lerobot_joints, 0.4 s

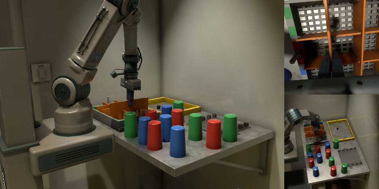R joints -127 -32 -101 136 -40 44 55, 374 97 98, -2 9 -100, 0 100 9, 3. Torso joints 572. Base. Camera -288 -1002 413, 54 81 -21, 83 -56 -3
{"j1.pos": -127.3, "j2.pos": -32.1, "j3.pos": -101.1, "j4.pos": 136.3, "j5.pos": -40.2, "j6.pos": 43.6, "j7.pos": 55.3, "grip.pos": 3, "t1.pos": 571.7, "forward.pos": 0.0, "left.pos": 0.0, "turn_left.pos": 0.0}

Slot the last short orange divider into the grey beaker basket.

{"j1.pos": -129.4, "j2.pos": -32.8, "j3.pos": -103.7, "j4.pos": 135.1, "j5.pos": -40.9, "j6.pos": 43.4, "j7.pos": 56.6, "grip.pos": 0, "t1.pos": 571.6, "forward.pos": -0.1, "left.pos": 0.0, "turn_left.pos": 0.0}
